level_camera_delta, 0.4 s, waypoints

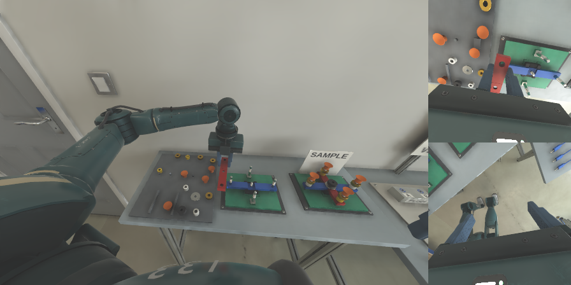R 380 246 70, 0 100 0, 91 0 -42, 110. L 38 383 376, -1 100 -1, 99 1 -13, 25. Base. Camera 504, 0 61 80, 100 0 0

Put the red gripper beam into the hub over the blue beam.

R500500500500500500500 L608516501501493500475 B500500500
